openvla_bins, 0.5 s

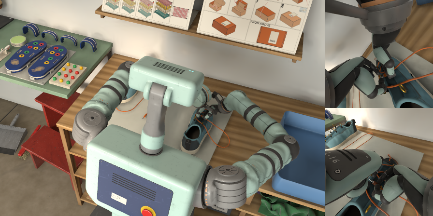R 179 45 1439, -71 64 29, 14 -27 95, 0, tips 15 32 90, 16 46 92, 5 38 54. L 163 29 1438, -16 74 66, -36 58 -73, 6, tips 15 -27 91, 15 -52 92, 6 -38 57. Base. Camera 1123, 5 -72 -70

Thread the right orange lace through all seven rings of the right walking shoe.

126 127 128 128 128 128 0 128 129 127 129 126 125 128 128 127 124 119 124 128 128 128 20 128 128 128 128 128 128 128 129 130 128 128 128
